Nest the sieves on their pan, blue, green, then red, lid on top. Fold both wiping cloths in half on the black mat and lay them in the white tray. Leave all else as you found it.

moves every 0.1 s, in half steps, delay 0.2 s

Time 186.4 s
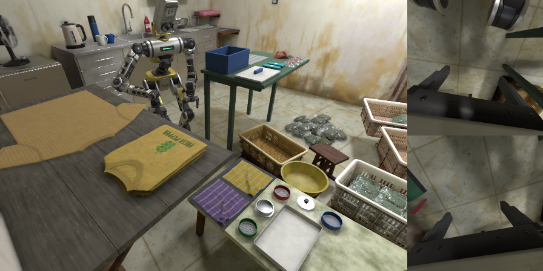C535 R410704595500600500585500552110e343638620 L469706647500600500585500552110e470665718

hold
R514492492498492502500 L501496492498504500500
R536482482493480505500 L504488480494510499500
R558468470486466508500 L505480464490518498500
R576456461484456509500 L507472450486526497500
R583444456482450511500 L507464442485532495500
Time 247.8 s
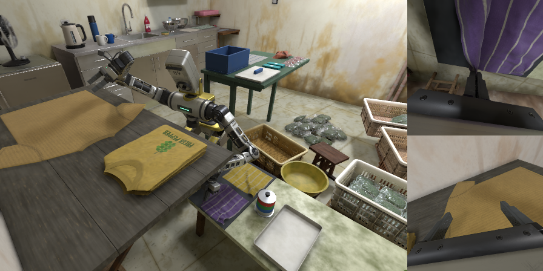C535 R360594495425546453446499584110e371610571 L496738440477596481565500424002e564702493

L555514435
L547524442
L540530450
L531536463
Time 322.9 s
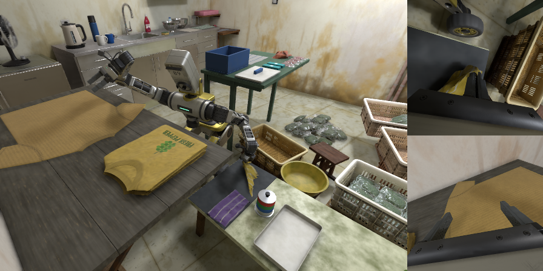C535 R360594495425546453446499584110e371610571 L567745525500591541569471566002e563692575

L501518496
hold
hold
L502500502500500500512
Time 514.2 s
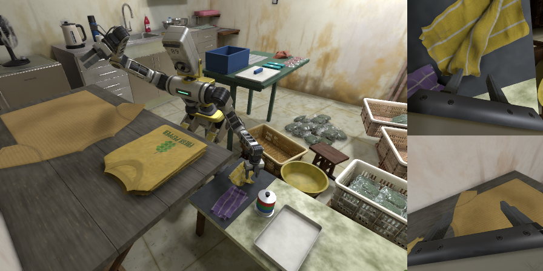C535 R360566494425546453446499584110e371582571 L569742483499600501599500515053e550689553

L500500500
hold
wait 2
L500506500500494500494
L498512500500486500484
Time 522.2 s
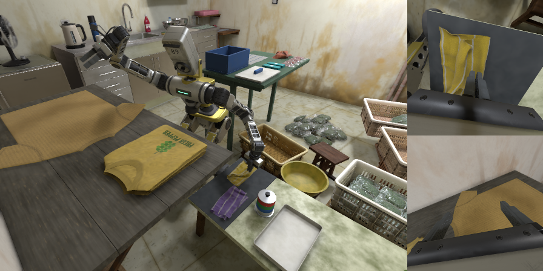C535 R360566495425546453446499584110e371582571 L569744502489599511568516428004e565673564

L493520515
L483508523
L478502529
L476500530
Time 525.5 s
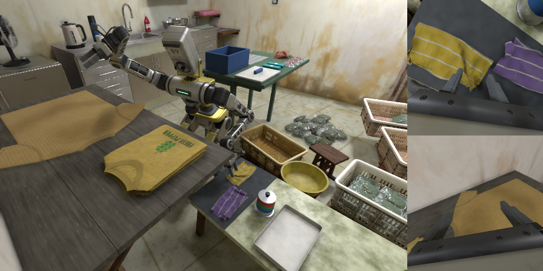C535 R360566495425546453446499584110e371582571 L543738490527595483453498412055e568675557

L497512495
L500506500500502500500
hold
hold
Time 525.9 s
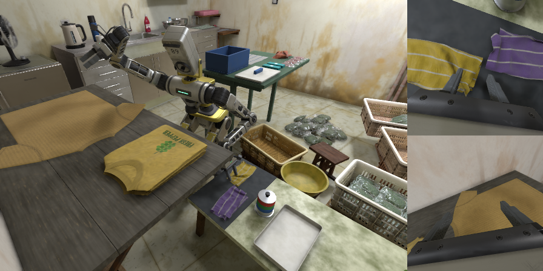C535 R360566495425546453446499584110e371582571 L540742485529592474433500425055e570675552

hold
L499514506500504500492e496502509
L498530512500508500488
L498532512500508500500
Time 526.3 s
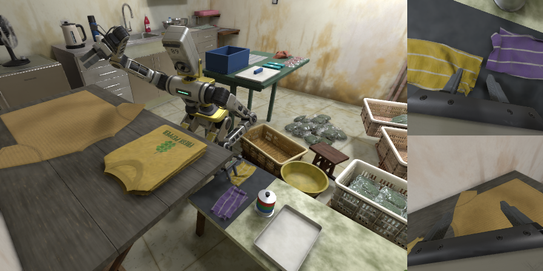C535 R360566495425546453446499584110e371582571 L540743485529592474433500426052e570675552

L499528508500508500500
L499524504
L500518500
L500510500
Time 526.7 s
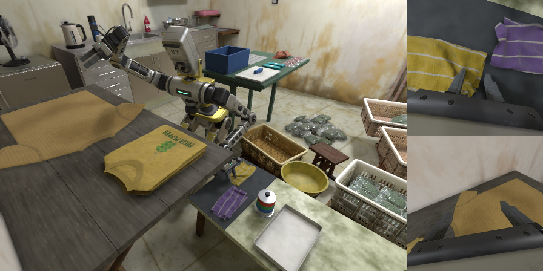C535 R360566495425546453446499584110e371582571 L540749487527592472428500430043e570675553

L500506500500500500492
L504506503
L505506505500500502487
L507506505
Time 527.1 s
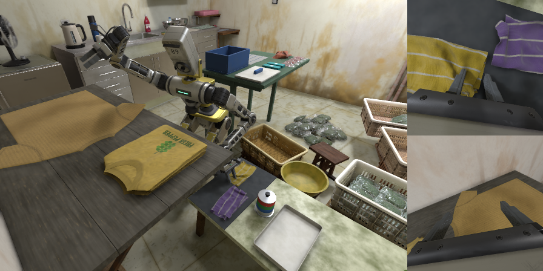C535 R360566495425546453446499584110e371582571 L540750487528592472428501430035e570676553

L507506507500498502492
L508506510
L507506507500500500492
L510506510
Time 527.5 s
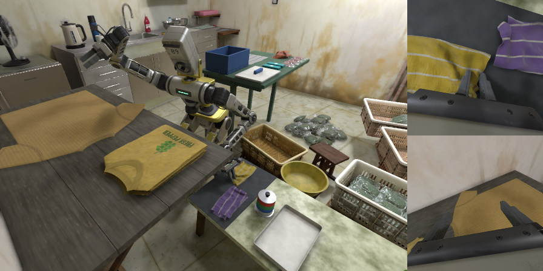C535 R360567495425546453446499584110e371582571 L541750488527592472428500430020e570674554

L508506510502500500494
L510506510502500500494
L508506510
hold
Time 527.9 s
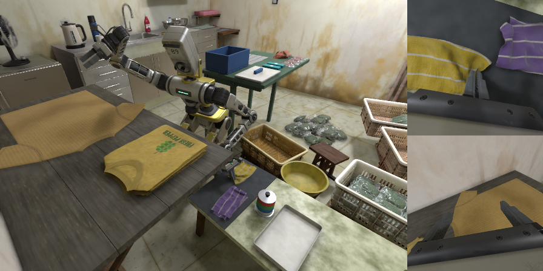C535 R360567495425546453446499584110e371582571 L542750489527592471428499431003e571673555

hold
hold
L507498505
L507486505505498497500
L506468499505500495500
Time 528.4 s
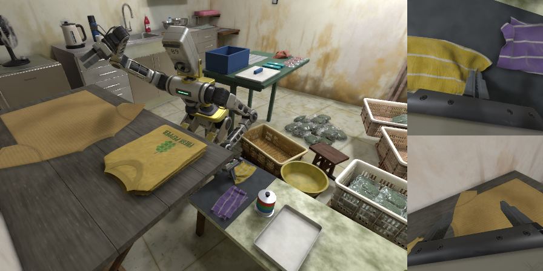C535 R360566495425546453446499584110e371582571 L542750489526592471428499431003e572672556

L503452492505502495500
L505438487505502495500e511494486
L504426480507502493500e512496478
L503414474508504491500e513502462
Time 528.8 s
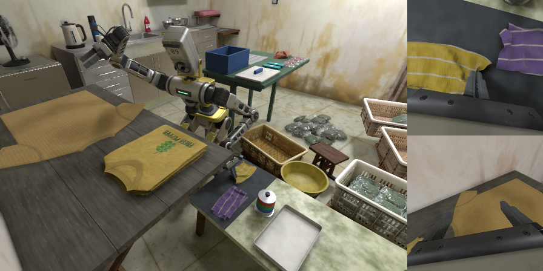C535 R360566495425546453446499584110e371582571 L544744489529592474428503431003e574671555

L500406465508506489500e514508446
L498406455508508489500e509516428
L495414450508508491500
L496446469
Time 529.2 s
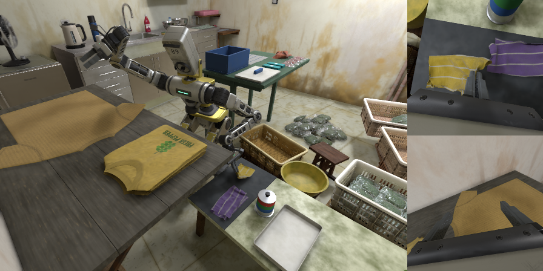C535 R360566495425546453446499584110e371582571 L544728485533592477427510433003e577671547

L498482489502502498500
hold
hold
hold
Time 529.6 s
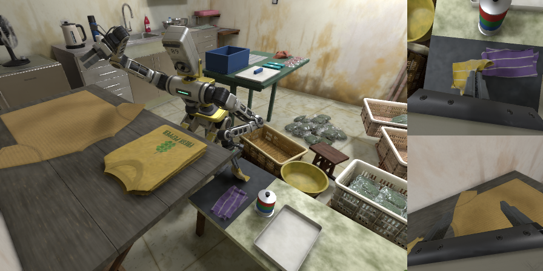C535 R360566495425546453446499584110e371582571 L543714477536591480424516437003e577673536

hold
hold
L500502500
hold
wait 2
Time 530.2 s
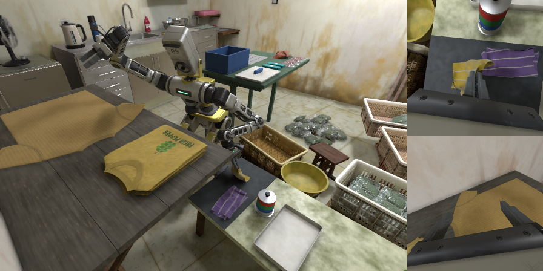C535 R360566495425546453446499584110e371582571 L544714477537591480424517437003e577673535

L496466467500504498500
L492434435500510498500e512488403
L491430417500512502500e528458383
L494440409497510508500e531438398
L499452404492510513500e526436427
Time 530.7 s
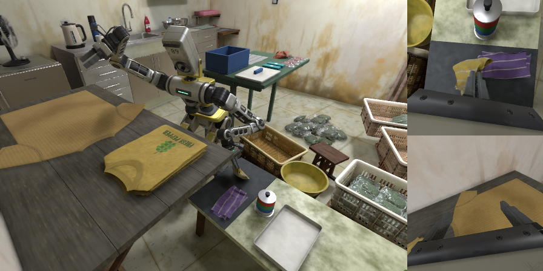C535 R360566495425546453446499584110e371582571 L543707470537591479422517440003e578673525

L504462399489508516500e516460458
L511472394486506520500e502488478
L518480391483504523500e494502487
L524488391481502525500
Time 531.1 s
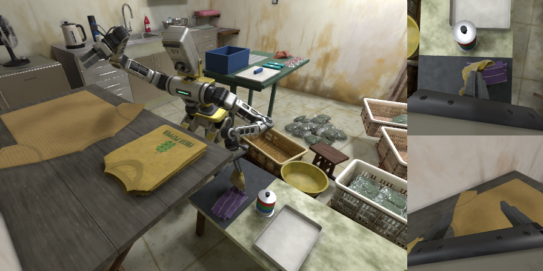C535 R360566495425546453446499584110e371582571 L542696450527592472417508445003e583661509

L527492389481500525500
L529494389483498523500
L531494390484496519500
L530496392487494516500
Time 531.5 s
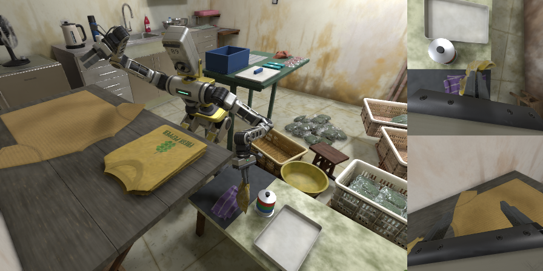C535 R360566495425546453446499584110e371582571 L547693426510591460417486446003e581661505

L528498391489492514500
L528498393490490510500
L529498396493490507500e471472436
L532500404493490505500
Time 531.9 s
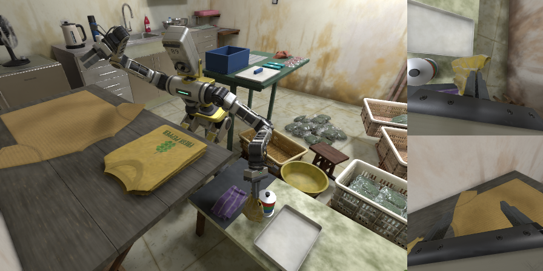C535 R360566495425546453446499584110e371582571 L553692402500588453422470445003e579657494

L530504414495488505500
L534510427495490503500
L536516437496490501500
L539526456498492500500
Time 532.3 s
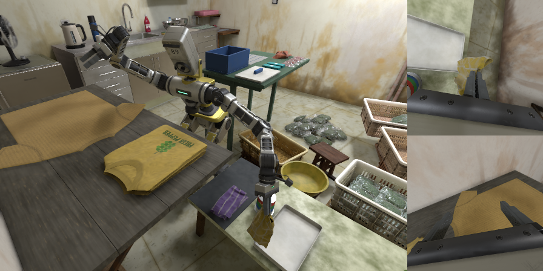C535 R360566495425546453446499584110e371583571 L560691381499586449429463440003e571652480

L541534477500494498500
L547544499501496496500
L550550517501496494500
L553552534503498492500
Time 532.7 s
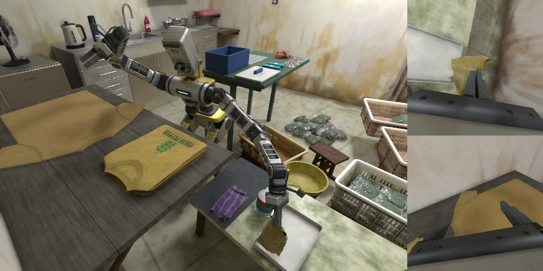C535 R360566495425546453446499584110e371582571 L569695371501585447433462436003e562652472

L552554546505500493500
L551556552506500491500
L551558552506498491500
L554558551506498491500
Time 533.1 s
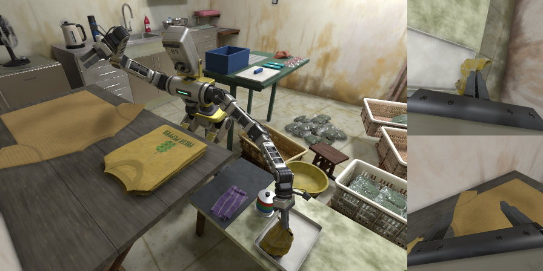C535 R360566495425546453446499584110e371582571 L580707378506586449432466435003e566654477

L552558550506500491500
L550562550506500491500
L548564550506498491500
L546566547508498491500
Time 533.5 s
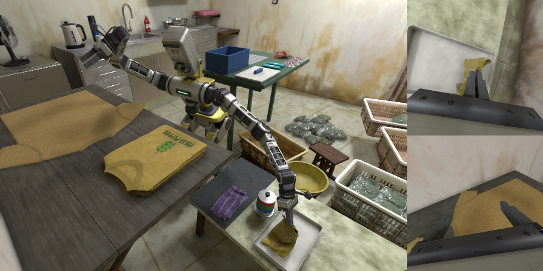C535 R360566495425546453446499584110e371583571 L592719389512587453431474433003e572657484

L543566543505500493500
L538564537503500492500
L533558532503500494500
L526550525503500496500
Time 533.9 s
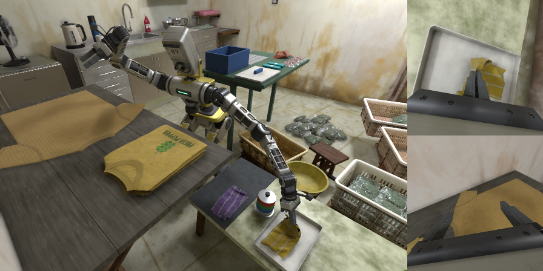C535 R360566495425546453446499584110e371583571 L601732398518588457430481432003e572661488

L521542520503500496500
L514530513
L508522510
L505512505
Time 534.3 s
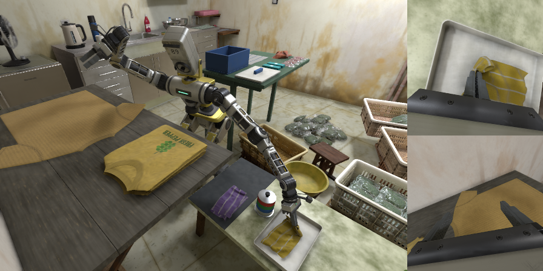C535 R360566495425546453446499584110e371582571 L607744404521589458429484431003e568665486

L502506502
hold
hold
hold
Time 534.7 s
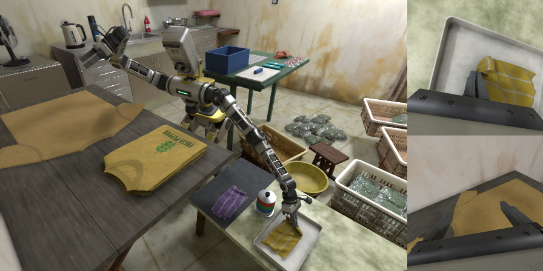C535 R360566495425546453446499584110e371582571 L609748406521589459429485431003e565666484

hold
hold
L500498500
hold
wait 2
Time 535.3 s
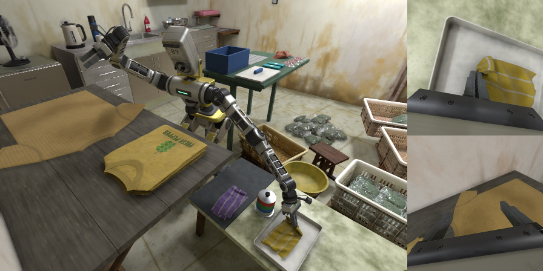C535 R360566495425546453446499584110e371582571 L609748406521589459429485431003e565666484

L500500500500500500519
hold
hold
hold
L502498500500500500504
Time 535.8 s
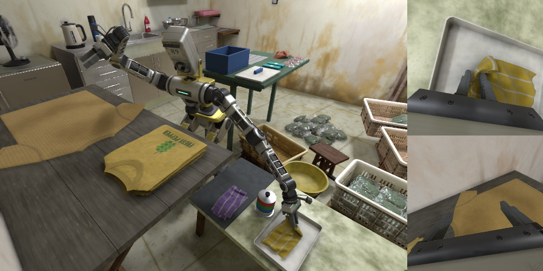C535 R360566495425546453446499584110e371582571 L609748406521589459429485431022e565666484

L515496509
L525494519500500500504
L530488526
L528478525
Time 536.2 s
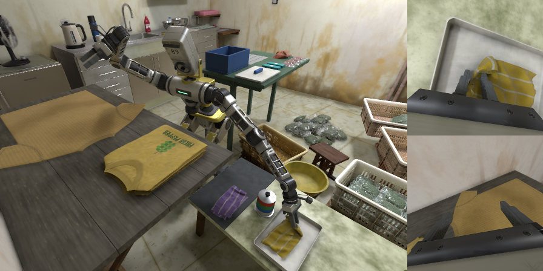C535 R360566495425546453446499584110e371582571 L610747407521589459429485431026e566665485

L519458520
L505444515
L498446510
L499462508
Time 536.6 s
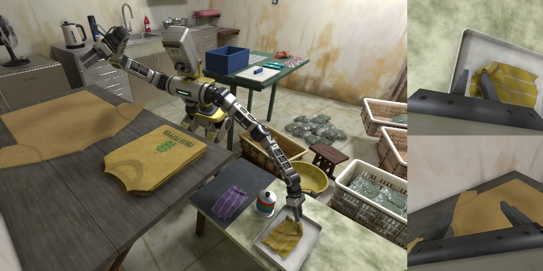C535 R360566494425546453446499584110e371583571 L616742412521589459429485431030e575663493

L499482506
hold
hold
hold
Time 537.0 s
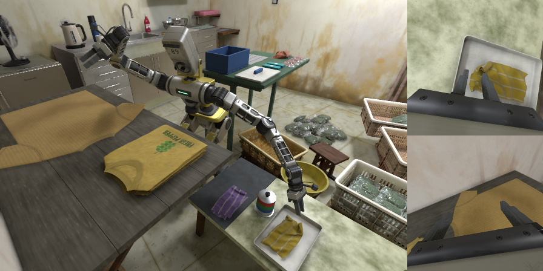C535 R360566495425546453446499584110e371582571 L615733414521589459429485431030e582657499

R500502500 L500500500
R500508500e500508500 Le502506502
R500518500e500518500 L500498500e507510505
R500526500e500526500 Le511510508
R500530500e500530500 Le513512508
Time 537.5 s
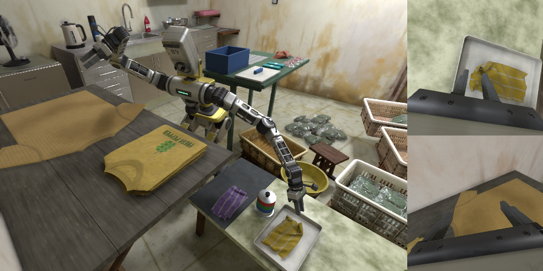C535 R360567495425546453446499584110e371583571 L615733414521589459429485431030e582657499

R500534500e502534500 Le513516508
R500536500e502538500 Le513518508
R500536500e502538500 Le511520508
R500534500e500536500 Le509520508
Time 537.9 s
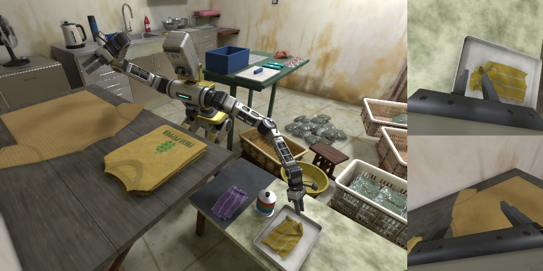C535 R360573495425546453446499584110e371590571 L615733414521589459429485431030e584660501

R500530500e500532500 Le507520505
R500526500e500526500 L500502500e505518505
R500518500e500518500 Le504512503
R500510500e500510500
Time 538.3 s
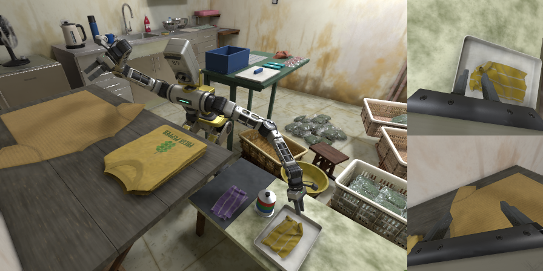C535 R360581495425546453446499584110e371597571 L616733414521589459429485431030e587664503

hold
R500500500
hold
hold
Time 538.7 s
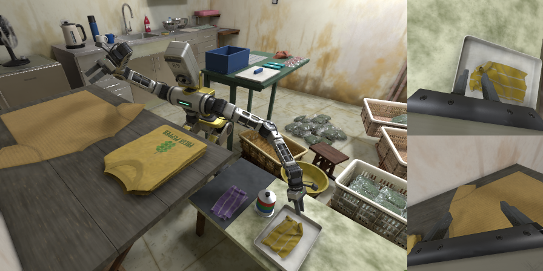C535 R360584495425546453446499584110e371600571 L616733414521589459429485431030e587666504

L496502497500500500489
L481512484499500506500
L463522469495502513480
L450534460493502517500
L448542460491502517500
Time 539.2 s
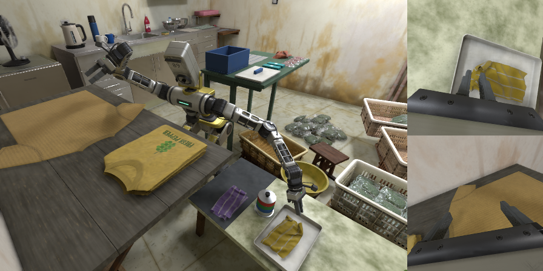C535 R360584495425546453446499584110e371600571 L614735412520589459429484431019e587666503

L464546473494502511500
L486548489
L500538498
L508524499498500498500
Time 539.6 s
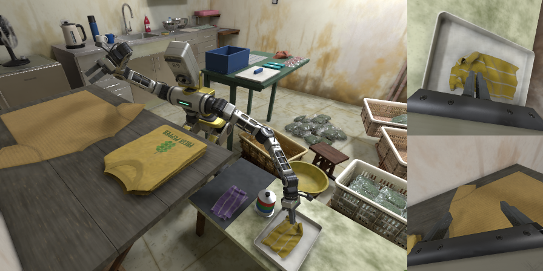C535 R360584495425546453446499584110e371600571 L604743405509588454431473433005e581672496

L521512498495500495500
L533504496493498493500
L539500497492498490500
L539498497492498490500
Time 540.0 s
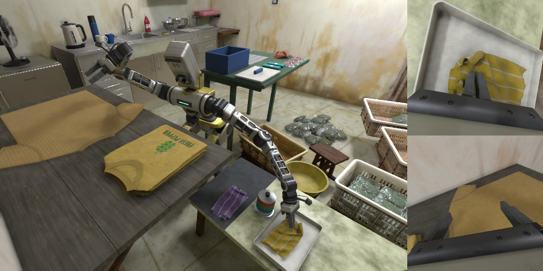C535 R360584495425546453446499584110e371600571 L606749404510587452430472434005e578676494

L539500497492498490500
L538498495492498490500
L537500497494498491500
L535496496494498491497
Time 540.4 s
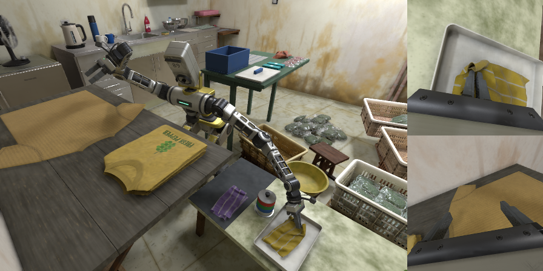C535 R360584495425546453446499584110e371600571 L614749403517583447429473435005e577677493

L525478498495498493500
L513456498
L504446499498500500507
L500454500
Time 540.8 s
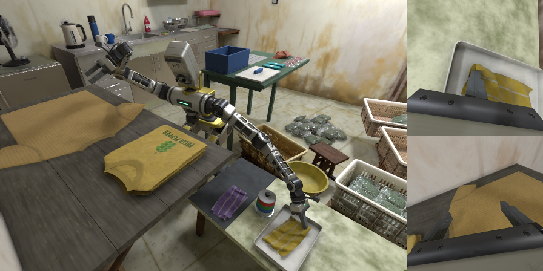C535 R360584494425546453446499584110e371600571 L621747403523580444428475435000e577677493

L498472500
hold
hold
hold
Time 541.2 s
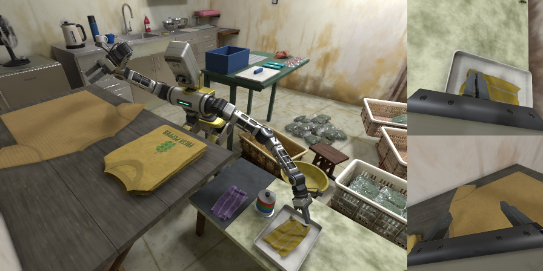C535 R360584495425546453446499584110e371600571 L622737403523579443428474435004e582671496

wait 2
L493492517506500503511
L483482536509500506527
L475474548513500506500
L471472556515500509509
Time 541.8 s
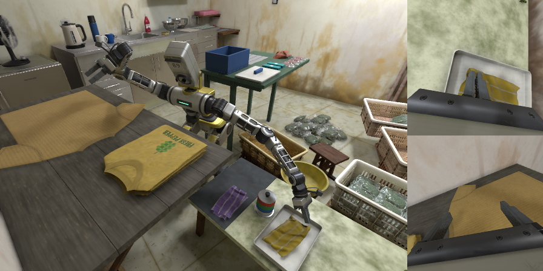C535 R360584495425546453446499584110e371600571 L621737403523579444429474435004e583670498

L474474550513500508500e515502550
L483480538509500506500e505518538
L492490519e500514520
hold
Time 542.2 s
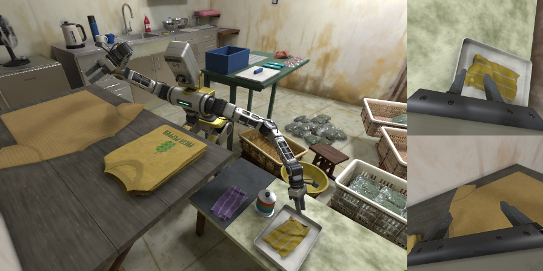C535 R360584495425546453446499584110e371600571 L616731415518586452430477432040e589666509

L500500502
hold
L500500500
hold
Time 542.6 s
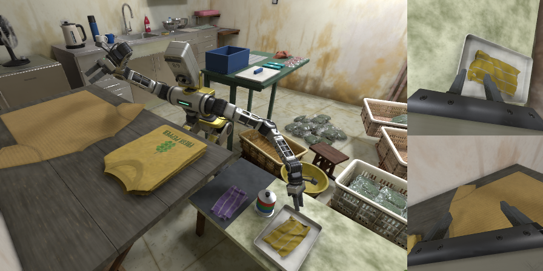C535 R360584495425546453446499584110e371600571 L615730418517587454430478432040e589668512

hold
L475488493496500501500e496516509
L449474489490500500503e494526519
L428460483486500499500e496522524
L412450480484500501500e498512520
L402448478482500501500
